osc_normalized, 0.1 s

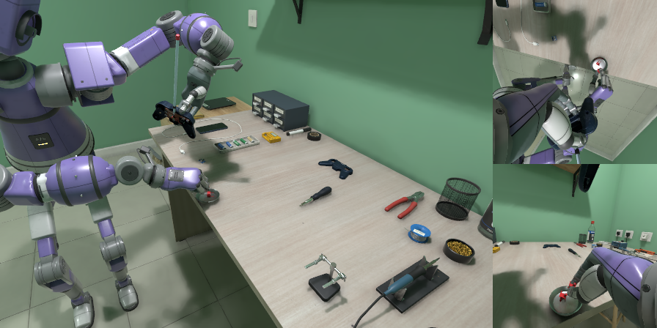R 396 399 53, -21 57 -79, 62 70 34, 0, tips 15 38 124, 16 55 126, 7 45 63, -10 43 56. L 372 364 278, 54 -75 -38, 57 0 82, 37, tips 15 -18 124, 21 -64 125, 4 -76 125, -12 -76 121. Camera 1074 158 550, -75 43 -50, 49 87 1

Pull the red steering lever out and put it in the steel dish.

[0.011, 0.009, -0.018, 0.000, 0.000, 0.000, 1.00, 0.000, 0.000, 0.000, 0.000, 0.000, 0.000, 0.000, 0.000, 0.000, 0.000, 0.000, 0.000, 0.000, 0.000, 0.000, 0.000, 0.000, 0.000, 0.54, 0.000, 0.000, 0.000, 0.000, 0.000, 0.000, 0.000, 0.000, 0.000, 0.000, 0.000, 0.000]
